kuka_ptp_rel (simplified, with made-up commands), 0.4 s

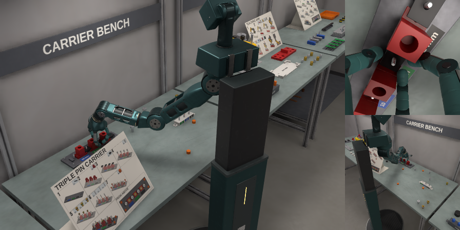R joints -46 43 60 -21 -67 -150, 517 393 36, 2 -1 -100, -95 -30 -2, 34, tips 0 -41 152, 15 9 151, -14 8 151. Torso joints 711. Base. Camera -1052 923 1174, 72 -45 -52, -54 -84 -1

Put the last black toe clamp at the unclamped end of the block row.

GRIP(67.5)
SET_thumb({thumb_x 0.0, thumb_y -1.3, thumb_z 0.0})
SET_index({index_x 13.3, index_y 7.9, index_z 1.2})
SET_middle({middle_x -13.8, middle_y 7.6, middle_z 0.2})
